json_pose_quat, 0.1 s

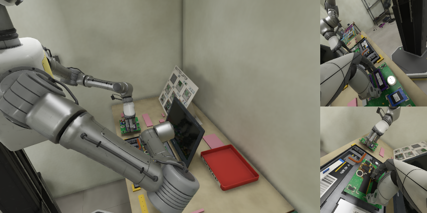R 479 -52 891, 0 2 -100, 29 96 2, 52, tips 13 18 134, 25 85 135, 7 89 135, -11 47 61. L 439 229 890, 1 4 -100, 27 96 4, 59, tips 13 -15 134, 26 -89 136, 7 -91 136, -12 -46 60. Base. Camera 153 -720 1602, 40 75 -52, 86 -50 -6
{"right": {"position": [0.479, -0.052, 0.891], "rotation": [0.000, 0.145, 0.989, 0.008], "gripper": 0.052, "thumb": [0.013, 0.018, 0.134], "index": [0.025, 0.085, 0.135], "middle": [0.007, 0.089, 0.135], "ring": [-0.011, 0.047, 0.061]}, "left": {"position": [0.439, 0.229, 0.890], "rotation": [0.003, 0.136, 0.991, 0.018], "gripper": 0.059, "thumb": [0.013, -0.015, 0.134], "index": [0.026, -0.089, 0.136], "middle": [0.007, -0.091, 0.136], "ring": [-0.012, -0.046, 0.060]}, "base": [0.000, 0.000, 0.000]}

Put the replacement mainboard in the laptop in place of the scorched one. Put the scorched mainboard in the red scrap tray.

{"right": {"position": [0.479, -0.052, 0.902], "gripper": 0.037, "thumb": [0.015, 0.046, 0.127], "index": [0.024, 0.073, 0.134], "middle": [0.006, 0.073, 0.132]}, "left": {"position": [0.439, 0.230, 0.902], "gripper": 0.044, "thumb": [0.015, -0.044, 0.128], "index": [0.024, -0.076, 0.135], "middle": [0.007, -0.075, 0.132]}}
